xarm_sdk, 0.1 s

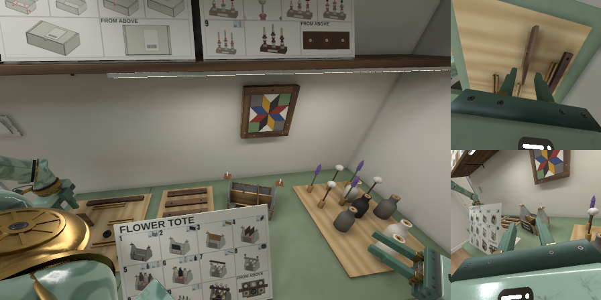R 495 -145 1046, 22 98 0, 98 -22 -2, 40. L 82 759 918, 1 -1 -100, 74 67 1, 37. Base. Head 35 34. Camera 117 51 1459, 68 48 -56, 57 -82 0
right.set_servo_cartesian([495.2, -145.0, 1046.2, -84.2, -88.8, -18.2])
right.set_gripper_position(311)
left.set_servo_cartesian([81.8, 758.7, 917.5, 179.7, 0.9, 132.1])
left.set_gripper_position(285)
base.move(0.0, 0.0, 0.0)
head.move(35.0, 34.0)

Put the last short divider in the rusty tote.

right.set_servo_cartesian([495.4, -145.2, 1046.0, -82.6, -88.8, -19.8])
left.set_servo_cartesian([78.1, 762.4, 917.2, 179.6, 0.5, 132.7])
head.move(34.9, 34.1)
